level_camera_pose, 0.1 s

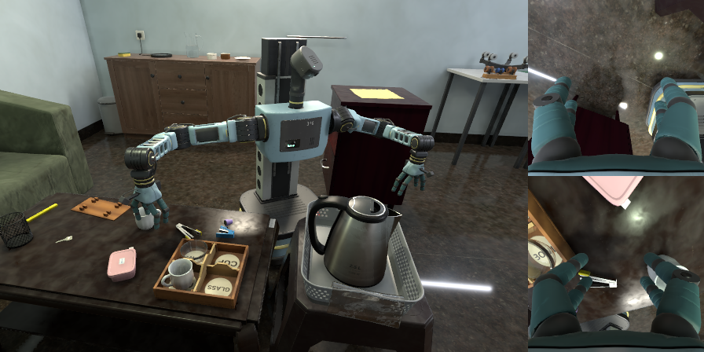R -364 589 778, 0 100 -1, -86 0 51, 72, tips 19 -44 131, 19 44 131, -19 44 131, -19 -43 131. L 671 654 1120, 0 100 0, -93 0 -36, 112, tips 19 66 131, 19 -66 131, -19 -66 131, -19 66 131. Base. Camera 1117, 1 47 88, 100 -2 0
R409647444500600499414500551072t500500500i500500500m500500500r500500500 L668663530500600500407500464112t500500500i500500500m500500500r500500500 B500500500

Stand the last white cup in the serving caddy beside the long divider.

R399648459500600501416500554071i500501500
